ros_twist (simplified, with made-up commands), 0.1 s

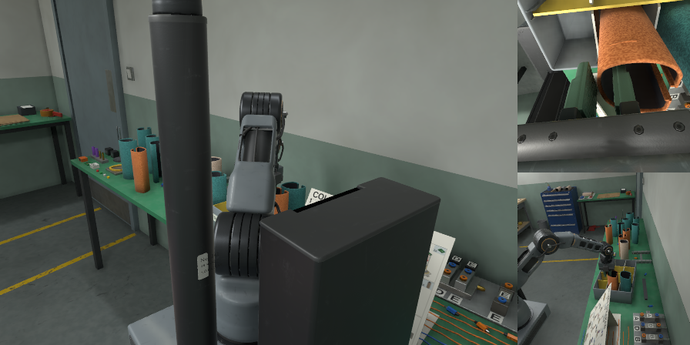R 467 -377 199, 0 0 -100, 11 -99 0, 20. Base. Camera -384 321 707, 74 -57 -36, -61 -80 2

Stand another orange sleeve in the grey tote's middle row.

twist: {linear: {x: -0.019, y: 0.001, z: 0.186}, angular: {x: 0.00, y: 0.00, z: -0.17}}
gripper: {position: 0.034}
cmd_vel: {linear: {x: 0.000, y: 0.000}, angular: {z: 0.00}}
